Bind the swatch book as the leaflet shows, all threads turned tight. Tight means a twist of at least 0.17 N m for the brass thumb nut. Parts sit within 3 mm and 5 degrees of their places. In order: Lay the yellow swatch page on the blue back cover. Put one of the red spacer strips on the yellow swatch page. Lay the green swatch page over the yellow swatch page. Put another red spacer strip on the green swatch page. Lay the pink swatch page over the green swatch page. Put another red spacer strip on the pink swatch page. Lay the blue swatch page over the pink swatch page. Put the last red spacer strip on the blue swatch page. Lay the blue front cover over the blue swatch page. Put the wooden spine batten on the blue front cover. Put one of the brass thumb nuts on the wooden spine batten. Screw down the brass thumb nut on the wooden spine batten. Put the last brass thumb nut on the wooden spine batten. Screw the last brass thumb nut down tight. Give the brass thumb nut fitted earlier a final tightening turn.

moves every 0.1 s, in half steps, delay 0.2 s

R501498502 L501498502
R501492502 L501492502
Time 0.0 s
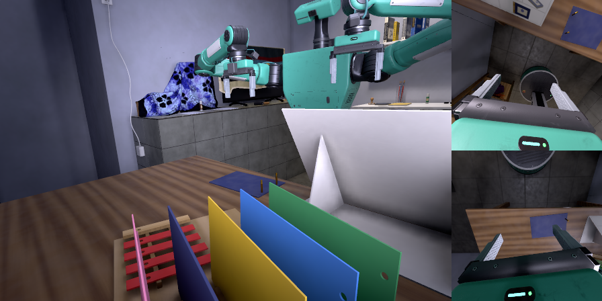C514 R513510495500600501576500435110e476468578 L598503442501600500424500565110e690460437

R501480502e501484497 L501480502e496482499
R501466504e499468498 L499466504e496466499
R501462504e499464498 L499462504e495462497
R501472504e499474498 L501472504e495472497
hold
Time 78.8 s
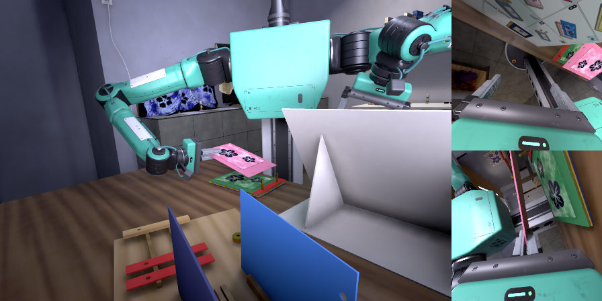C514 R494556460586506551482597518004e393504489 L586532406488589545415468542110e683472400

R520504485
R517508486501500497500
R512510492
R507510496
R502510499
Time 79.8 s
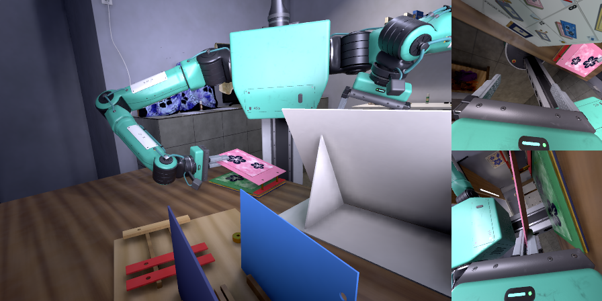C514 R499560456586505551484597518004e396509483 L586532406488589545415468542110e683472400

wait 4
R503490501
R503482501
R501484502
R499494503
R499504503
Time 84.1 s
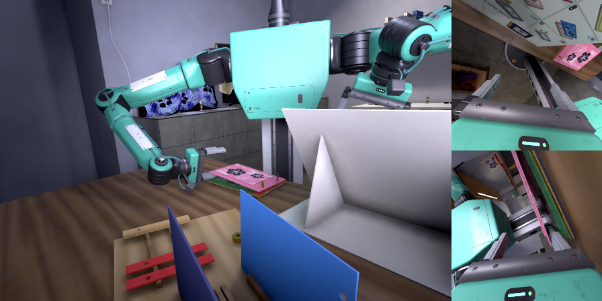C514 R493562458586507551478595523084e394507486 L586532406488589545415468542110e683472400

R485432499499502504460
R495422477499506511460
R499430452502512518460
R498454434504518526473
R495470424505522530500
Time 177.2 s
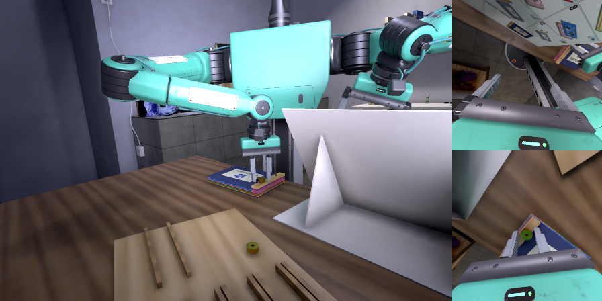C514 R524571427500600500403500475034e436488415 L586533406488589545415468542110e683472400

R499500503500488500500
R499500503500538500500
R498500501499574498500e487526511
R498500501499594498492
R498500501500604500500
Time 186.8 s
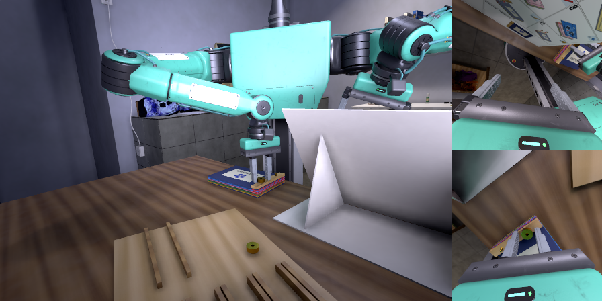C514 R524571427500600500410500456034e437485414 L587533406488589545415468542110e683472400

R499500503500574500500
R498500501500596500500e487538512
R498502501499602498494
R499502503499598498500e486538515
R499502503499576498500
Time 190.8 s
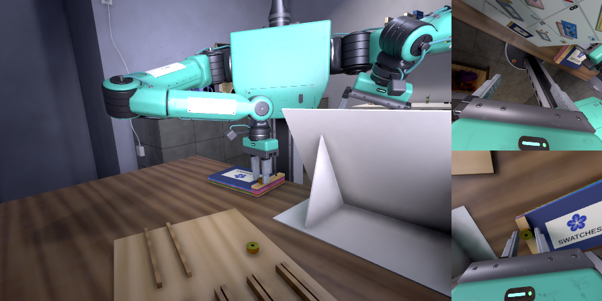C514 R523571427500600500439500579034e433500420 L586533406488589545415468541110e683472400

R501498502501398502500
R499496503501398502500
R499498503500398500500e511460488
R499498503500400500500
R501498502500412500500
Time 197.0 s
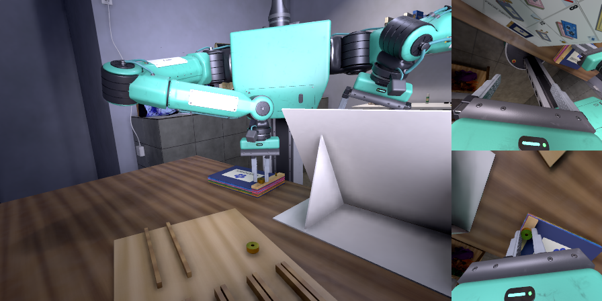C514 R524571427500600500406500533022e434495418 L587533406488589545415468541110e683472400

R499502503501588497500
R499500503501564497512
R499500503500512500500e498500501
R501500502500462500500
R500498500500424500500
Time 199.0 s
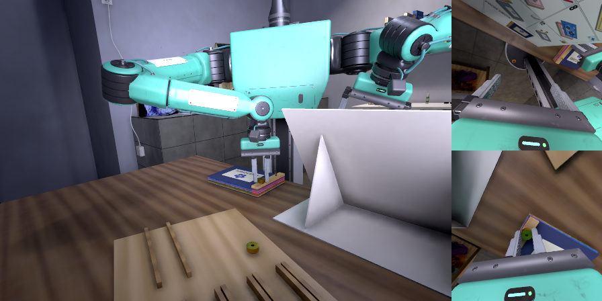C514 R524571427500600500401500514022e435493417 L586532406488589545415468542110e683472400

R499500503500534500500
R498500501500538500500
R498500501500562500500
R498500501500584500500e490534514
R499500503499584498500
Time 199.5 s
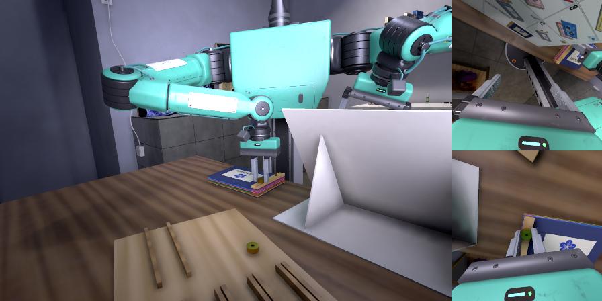C514 R524571427500600500415500552022e434498418 L587533406488589545415468542110e683472400

R499500503499562498512
R499500503500514500500
R501500502500462500500e504482492
R501498502500424500500
R501498502500406500500e506460486
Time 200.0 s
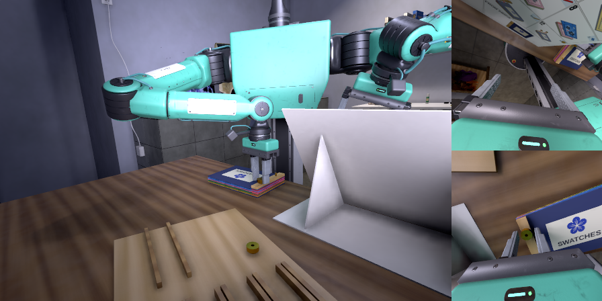C514 R523572427499600500439500579034e433503421 L586533406488589545415468541110e683472400

R501498502500398500500
R499496503500396500500e508452485
R499496503500396500500
R499498503498400501500
R499500503500414500500e512466490
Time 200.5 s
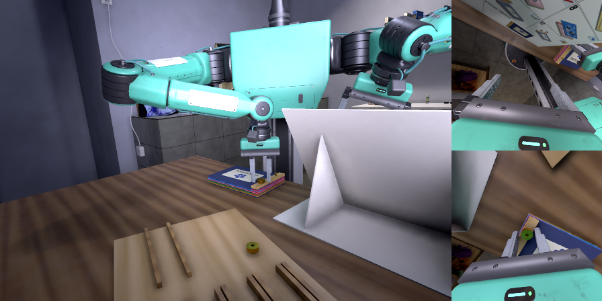C514 R524571427500600500400500493034e436490416 L586533406488589545415468542110e683472400

R499500503500434500500
R501498502500462500500
hold
hold
hold
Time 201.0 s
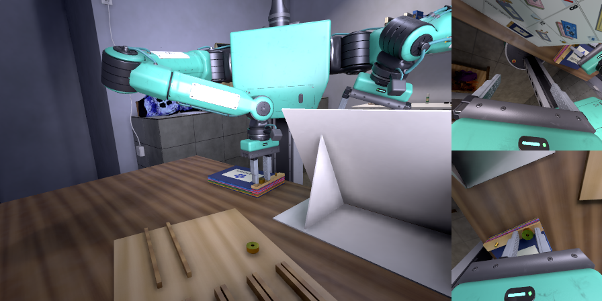C514 R524571427500600500416500446034e438485414 L586533406488589545415468542110e683472400

R498498501500526500484
R498498501500554500500
R499500503500578500500e490530509
R499500503500594500500
R499500503499602498493e486538515
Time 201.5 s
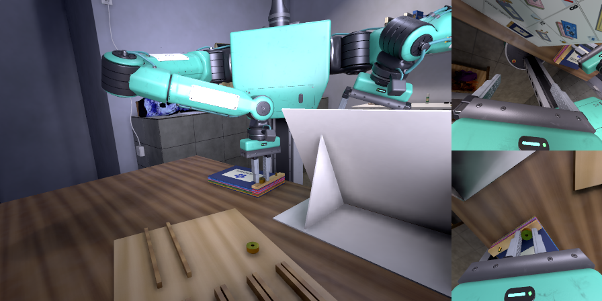C514 R524571427500600500403500478023e436489415 L586533406488589545415468541110e683472400

R499502503499598498504
R499502503500574500500
R499502503500550500500
R499502503500538500500
R499502503499534498500e494508506
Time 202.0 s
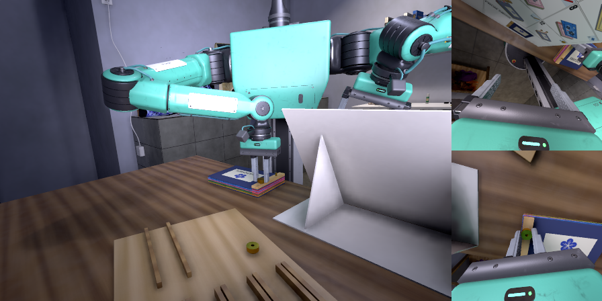C514 R524571427500600500413500550022e434497418 L586533406488589545415468541110e683472400

R499502503499534498500
R499502503500536500500
R499502503500544500500
R499502503500546500512
R499502503500510500500
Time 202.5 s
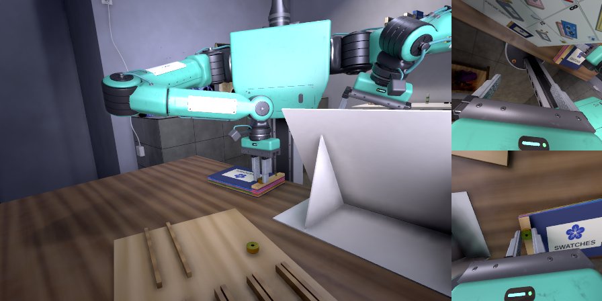C514 R524571427500600500436500577022e433501420 L586533406488589545415468541110e683472400

R499500503500462500500
R501498502500424500500e502464487
R501496502500406500500
R501496502500398500500e510456484
R499498503500398500500
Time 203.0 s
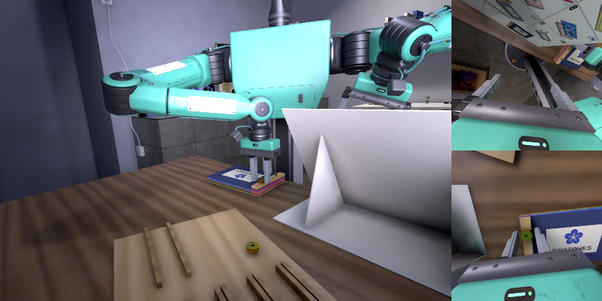C514 R524572427500600500417500556034e433499419 L586533406488589545415468542110e683472400

R499498503498396501500e512456486
R499498503498400501500
R499498503500414500500
R499500503501438502484
R498498501500488500500e506492498
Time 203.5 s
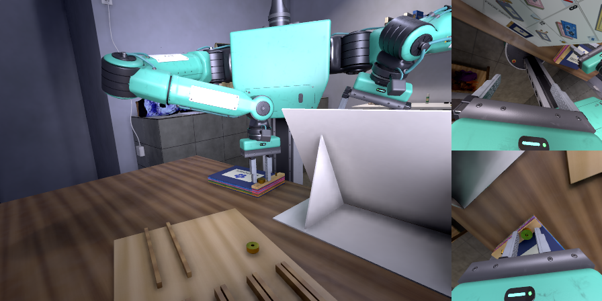C514 R524571427500600500408500461034e437487415 L587533406488589545415468542110e683472400

R499500503500538500500
R499500503499576498500
R499500503499594498500e483536514
R499500503499602498493
R499500503500604500504
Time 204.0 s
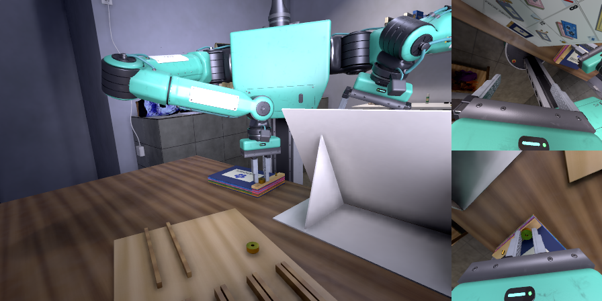C514 R524571427500600500401500487023e436489415 L586533406488589545415468541110e683472400

R499502503500604500500e490544516
R499502503499602498500
R499502503499586498500e490534516
R499502503499566498512
R499502503499530498500
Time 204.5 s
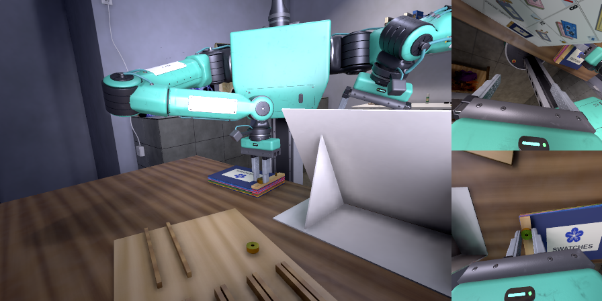C514 R524571427500600500430500572022e433500419 L587533406488589545415468541110e683472400

R499498503500496500500
R499498503500480500500
R500498500500480500500
R500498500500480500500
R499498503500474500500e502480493
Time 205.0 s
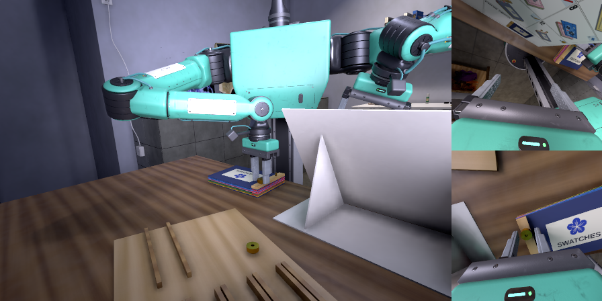C514 R524572427500600500438500578034e433502420 L586533406488589545415468542110e683472400

R499498503500444500500
R501498502500414500500
R501498502500400500500e508458485
R499498503500398500500
R499498503499396503500
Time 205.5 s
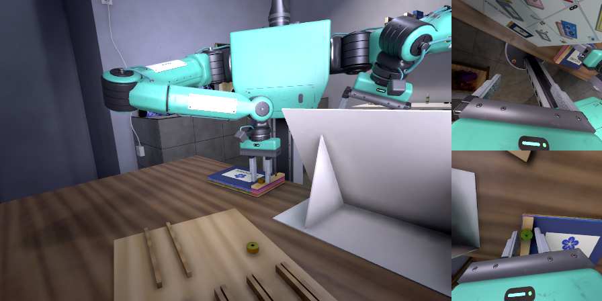C514 R524572427500600500405500531034e434495417 L586533406488589545415468542110e683472400

R499498503498398501500e515460487
R501498502500414500500
R499498503500438500484
R499498503500488500500
R499498503500538500500
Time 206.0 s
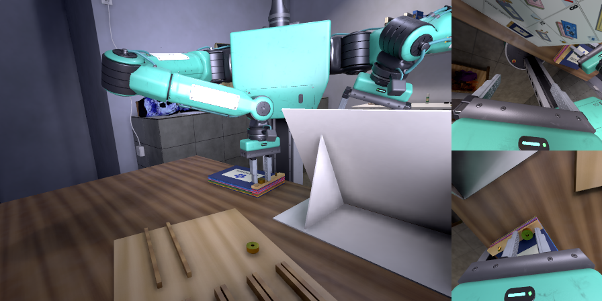C514 R524571427500600500412500452033e437486414 L587533406488589545415468542110e683472400

R499500503500576500500e486526509
R499500503499590498500
R499500503499574498493
R499498503500464500500e505486496
R499498503500436500504
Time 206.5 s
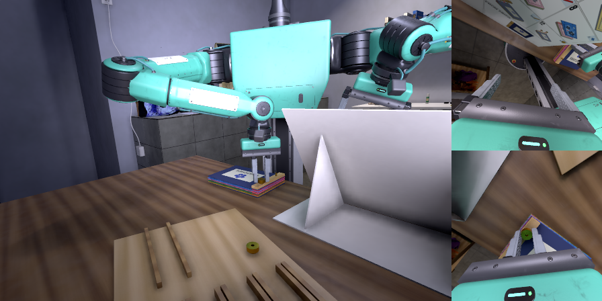C514 R524571427500600500400500502023e436491416 L587533406488589545415468542110e683472400

hold
R499498503500500500504
hold
R499500503500500500512
R500502500
R500502500500496500500
R500502500500490500500
R500502500500482500500
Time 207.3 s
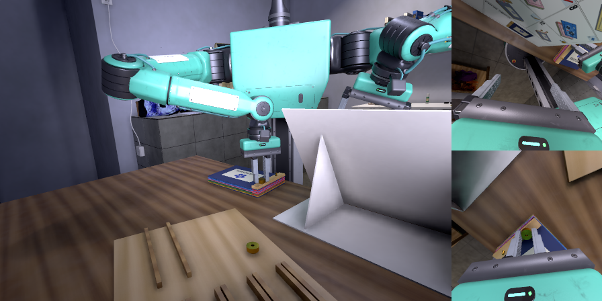C514 R524571427500600500402500479022e436489415 L586532406488589545415468542110e683472400

R500502500500474500500
R501498502500472500500
R499496503500470500500
R499498503500472500500
R499498503500478500500
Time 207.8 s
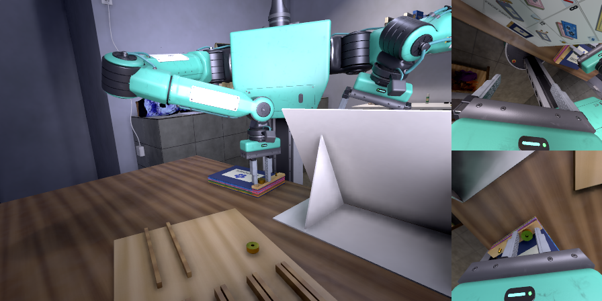C514 R524572427500600500409500460034e437487414 L586533406488588545415468541110e683472400

R499498503500486500500
hold
hold
R499500503500500500466
hold
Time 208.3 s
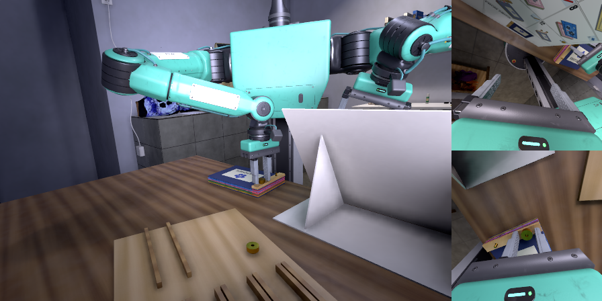C514 R524571427500600500415500447034e437486414 L586533406488589545415468542110e683472400

hold
hold
R501500502498502501500e503496497
R501504502498516501500e499502498
R501508502500530500500
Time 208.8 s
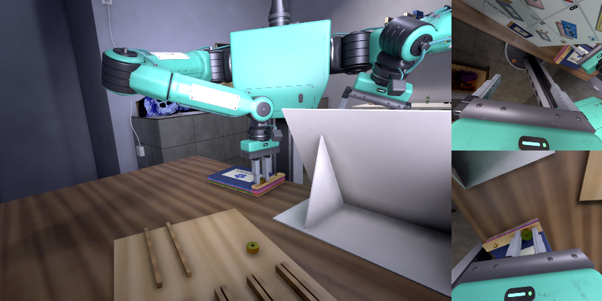C514 R524572427500600500415500447023e438485414 L586533406488589545415468541110e683472400

R499510503499538498500
R499512503499540498500
R499510503500542500500
R499510503502540499500
R499508503502540499500e494518506
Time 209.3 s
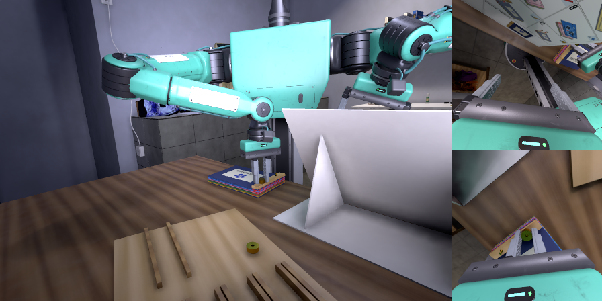C514 R524572427500600499404500473023e437489415 L586533406488589545415468542110e683472400

R499508503500542500500e495514504
R499508503500542500500
R499508503499540498500
R499508503499540498500
R499508503500542500500
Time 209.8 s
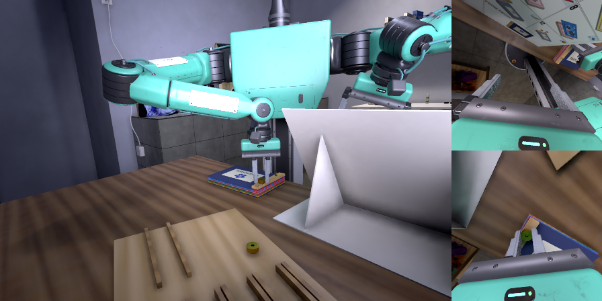C514 R524572427500600500401500513022e435493417 L587533406488589545415468542110e683472400

R499508503500542500500
R499508503500540500500
R499508503500542500500e492518507
R499508503499542498500e494516508
R499508503499542498500
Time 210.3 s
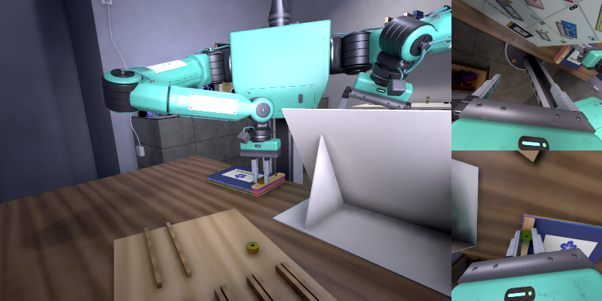C514 R524572427499600500410500544022e434498418 L586533406488589545415468542110e683472400

R499508503502542499500
R498508501502542499500
R498506501499540498500
R498506501499542498500
R498506501500540500500
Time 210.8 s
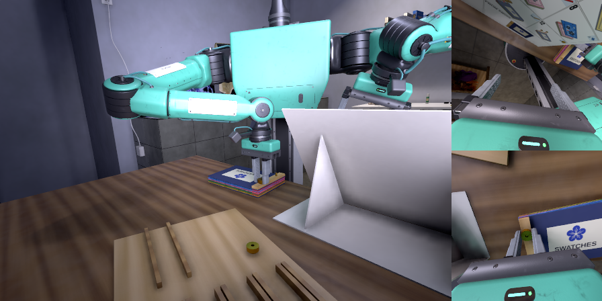C514 R524572427500600500434500575022e433503420 L586533406488589545415468542110e683472400

R498506501500526500500e497510505
hold
hold
hold
R499500503500500500500
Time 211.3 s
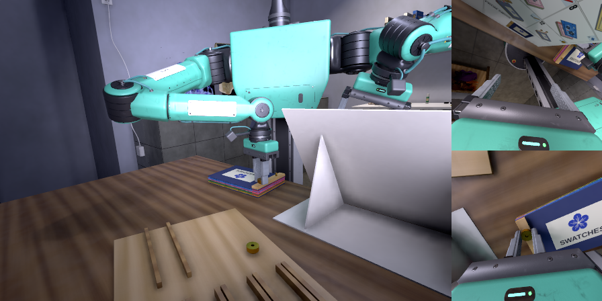C514 R524572427500600500449500586022e433504421 L586533406488589545415468542110e683472400

hold
hold
hold
R499498503
hold
hold
L499498503
R499498503500500500512
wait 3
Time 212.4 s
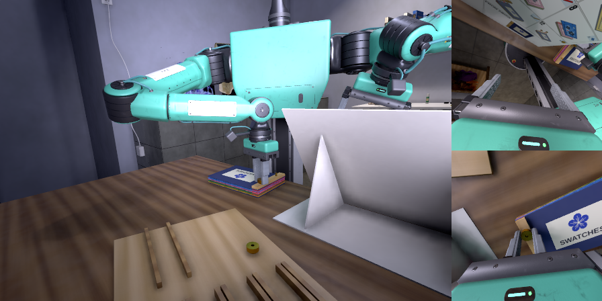C514 R524572427500600500448500586034e433505421 L586532406488589545415468541110e683472400

R499500503500496500500
R498502501500478500500
R500502500500456500500
R501500502500436500500e505472488
R501498502500420500500
R499496503498414501500
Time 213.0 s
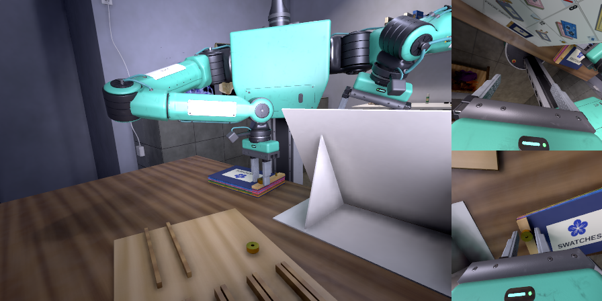C514 R524573427500600500431500572034e433501420 L586532406488589545415468541110e683472400

R499494503500414500500e508462487
R499494503500414500500
R499494503500418500500
R501496502500428500500e509466489
R501498502500446500500
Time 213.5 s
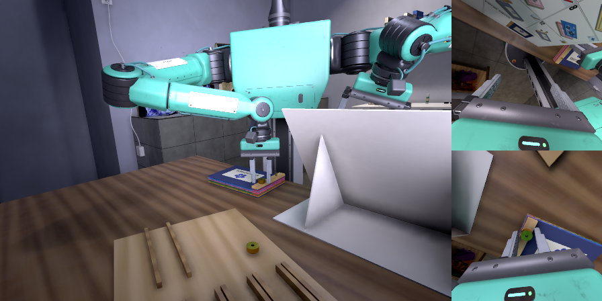C514 R524572427500600500400500502034e435492416 L586533406488589545415468542110e683472400

R500498500498472501500
R499500503500492500500
hold
R499500503500500500500
R499498503500500500466
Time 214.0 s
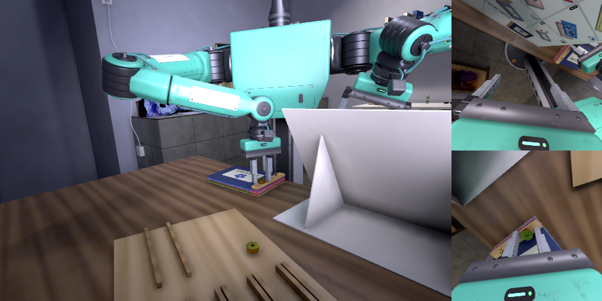C514 R524572427500600500405500470034e437488415 L586532406488589545415468542110e683472400

hold
hold
hold
R499500503500504500500
R499504503500514500500
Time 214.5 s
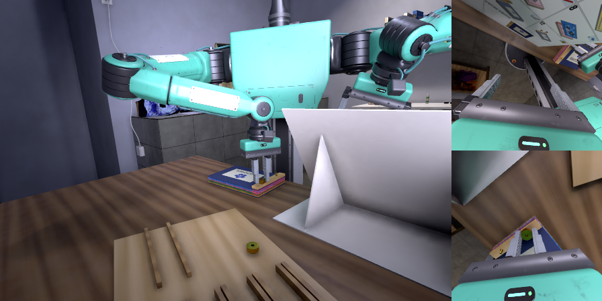C514 R524572427500600500405500470023e437489415 L586532406488589545415468541110e683472400

R499508503500528500500
R499510503500534500500
R498512501499532498500
R498512501499524498500
R498512501500518500500
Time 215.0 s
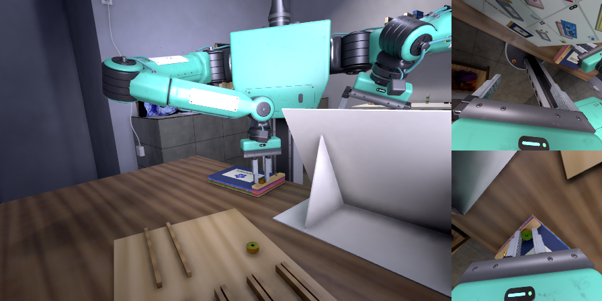C514 R524572427500600500401500490023e436491416 L587532406488589545415468542110e683472400

R498512501500514500500
R499512503500514500500
R499512503500514500500
R499510503500512500500e500504500
R499510503500512500500
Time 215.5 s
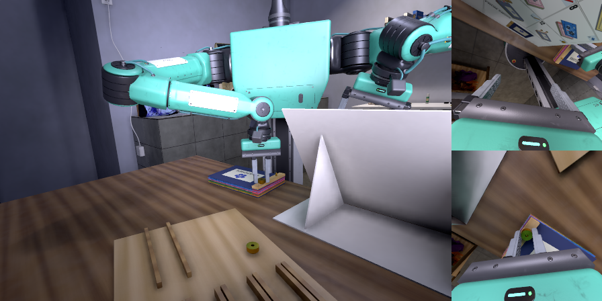C514 R524572427500600500400500502024e435493417 L586533406488589545415468542110e683472400

R499510503500512500500
R499510503500514500500
R499510503500514500500
R499508503500512500500
R499508503500514500500
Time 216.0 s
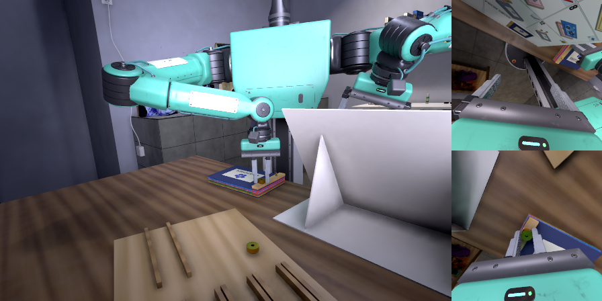C514 R524572427500600500401500512024e435494417 L586532406488589545415468542110e683472400

R499508503500522500500
R499508503500528500500
hold
hold
R499498503
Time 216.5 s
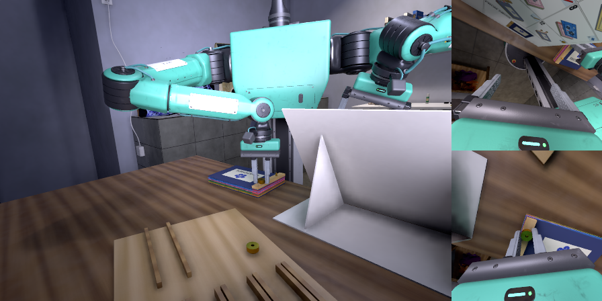C514 R524572427500600500404500528023e435496418 L586532406488589545415468542110e683472400

hold
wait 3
R499498503500500500511
hold
hold
hold
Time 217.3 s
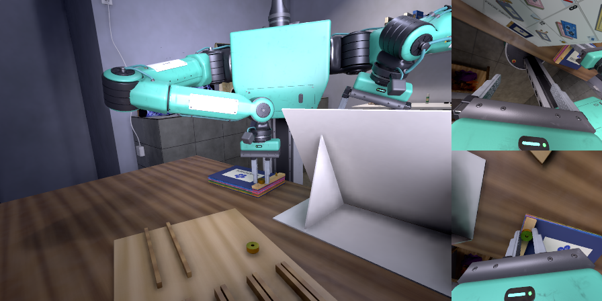C514 R524572427500600500404500528034e435496418 L586532406488589545415468542110e683472400

R498500501500496500500
R498502501500484500500
R499502503500472500500
R499500503500460500500
R501496502500454500500
R501494502500452500500e508474491
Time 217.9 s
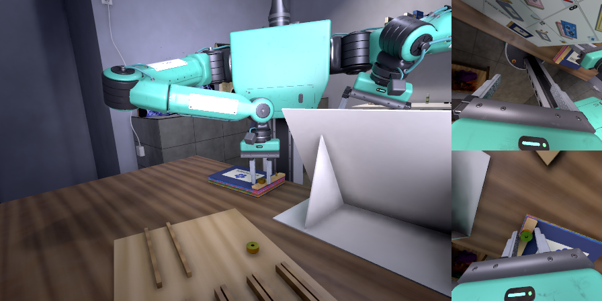C514 R524573427499600500402500518034e435496417 L586532406488589545415468541110e683472400

R499494503500450500500
R499496503500450500500
R501496502500456500500
R499496503500464500500
R499498503500474500500e505486496
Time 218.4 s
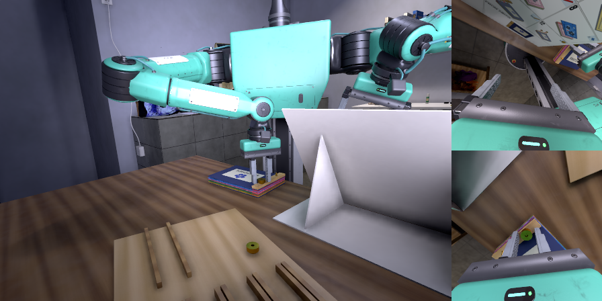C514 R524572427500600500405500469034e437489415 L586532406488589545415468542110e683472400

hold
hold
hold
R499500503500500500466
hold
hold
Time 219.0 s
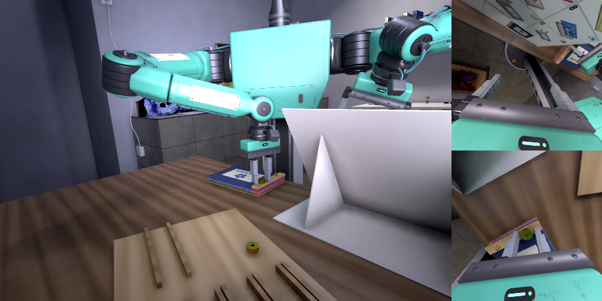C514 R524571427500600500411500455034e437487415 L586532406488589545415468542110e683472400

hold
R499500503499506498500
R499506503499520498500
R499508503500530500500
R499510503500532500500
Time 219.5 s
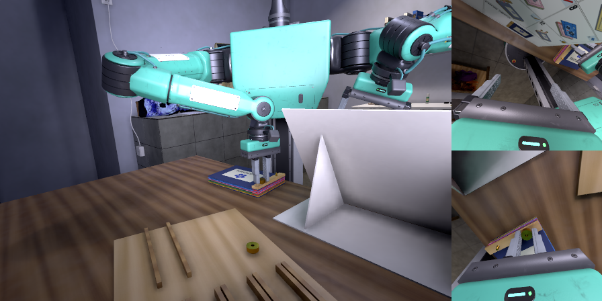C514 R524572427500600500409500458023e436488415 L586532406488589545415468542110e683472400

R498510501500532500500
R499510503500532500500e499518504
R498510501500534500500e497518505
R498510501500536500500e495518506
R498510501500532500500e495518506
